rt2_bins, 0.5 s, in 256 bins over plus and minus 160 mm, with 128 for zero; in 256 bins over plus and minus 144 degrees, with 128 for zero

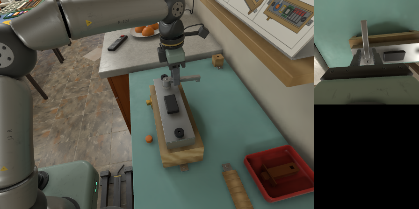R 498 305 146, 0 0 -100, -1 -100 0, 33. Camera 423 -174 524, 0 70 -71, 98 -13 -13

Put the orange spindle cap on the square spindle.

0 89 88 151 128 128 128 171
